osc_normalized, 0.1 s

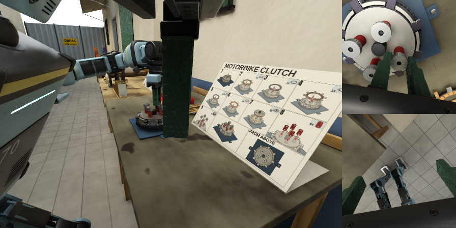R 398 -338 253, 0 0 -100, -35 -94 0, 110. L 478 273 99, -1 0 -100, 48 88 0, 24. Base. Camera 389 -398 307, 21 91 -36, 98 -22 1

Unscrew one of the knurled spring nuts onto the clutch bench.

[0.000, 0.000, 0.000, 0.000, 0.000, 0.000, -1.00, 0.000, 0.002, -0.002, 0.007, -0.002, 0.326, 0.82, 0.000, 0.000, 0.000]
